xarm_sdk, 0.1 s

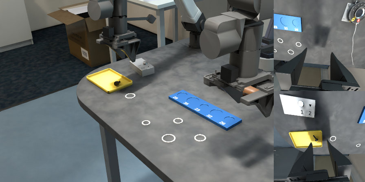R 445 -182 99, 10 2 -99, -25 97 -1, 46. L 398 297 128, 4 2 -100, -2 100 2, 75. Camera 925 735 535, -42 -77 -48, -86 51 -7
right.set_servo_cartesian([445.4, -181.8, 99.3, -179.5, 6.1, -165.5])
right.set_gripper_position(520)
left.set_servo_cartesian([398.1, 296.9, 127.9, 179.1, 2.3, -179.1])
left.set_gripper_position(850)

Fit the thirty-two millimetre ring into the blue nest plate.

right.set_servo_cartesian([461.5, -147.0, 83.9, -179.4, 7.2, -161.8])
